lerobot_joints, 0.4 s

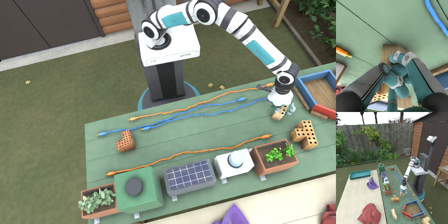R joints -46 50 70 -2 50 -34, 555 510 59, 14 10 -98, 14 98 12, 53, tips 0 30 96, 5 -1 145, 16 22 108, -26 39 147, 16 4 114. Torso joints 668. Base. Camera 986 -10 1028, -48 -1 -88, 16 98 -10
{"j1.pos": -46.4, "j2.pos": 50.4, "j3.pos": 70.1, "j4.pos": -2.1, "j5.pos": 49.6, "j6.pos": -33.8, "grip.pos": 34, "thumb_x.pos": 0.0, "thumb_y.pos": 29.9, "thumb_z.pos": 96.0, "index_x.pos": 5.2, "index_y.pos": -1.2, "index_z.pos": 144.9, "middle_x.pos": 16.0, "middle_y.pos": 21.8, "middle_z.pos": 108.5, "ring_x.pos": -26.0, "ring_y.pos": 38.7, "ring_z.pos": 147.2, "little_x.pos": 15.6, "little_y.pos": 4.4, "little_z.pos": 113.5, "t1.pos": 667.6, "forward.pos": 0.0, "left.pos": 0.0, "turn_left.pos": 0.0}

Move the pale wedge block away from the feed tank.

{"j1.pos": -46.3, "j2.pos": 50.5, "j3.pos": 70.0, "j4.pos": -2.1, "j5.pos": 49.7, "j6.pos": -33.8, "grip.pos": 42, "thumb_x.pos": 0.0, "thumb_y.pos": 27.6, "thumb_z.pos": 100.5, "index_x.pos": 18.1, "index_y.pos": -6.0, "index_z.pos": 144.5, "middle_x.pos": 16.4, "middle_y.pos": 22.4, "middle_z.pos": 108.7, "ring_x.pos": -38.0, "ring_y.pos": 54.9, "ring_z.pos": 146.8, "little_x.pos": 18.6, "little_y.pos": 6.0, "little_z.pos": 107.0, "t1.pos": 667.5, "forward.pos": 0.0, "left.pos": 0.0, "turn_left.pos": 0.0}
